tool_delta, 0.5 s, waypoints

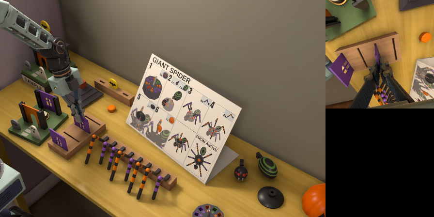R -302 1042 1077, 21 96 -18, 62 1 78, 3. Base. Camera 1131, 0 68 73, 100 0 0

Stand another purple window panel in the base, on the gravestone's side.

R490496421497500490497 B500500500
